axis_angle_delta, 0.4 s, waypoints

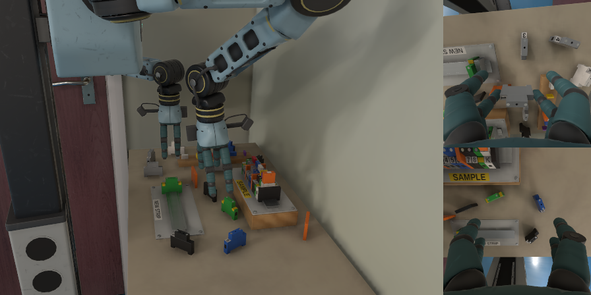R 262 -111 154, 9 -1 -100, -14 -99 0, 112, tips 19 -66 131, 19 66 131, -19 66 131, -19 -66 131. L 236 198 102, 1 0 -100, 23 97 0, 91, tips 19 54 131, 19 -54 131, -19 -34 132, -19 34 132. Base. Camera -5 -832 542, 34 86 -39, 94 -35 3

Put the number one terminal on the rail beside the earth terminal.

right position: 0.0 0.0 0.0; thumb: 0.0 0.0 0.0; index: 0.0 0.0 0.0; middle: 0.0 0.0 0.0; ring: 0.0 0.0 0.0
left position: -0.6 -4.3 3.8; rotation: 0.00 0.01 -1.00 37.0; gripper: 9.1; thumb: 0.0 -0.1 0.1; index: 0.0 0.0 0.0; middle: 0.0 1.3 -0.2; ring: 0.0 -1.3 -0.2
base: 0.0 0.0 0.0
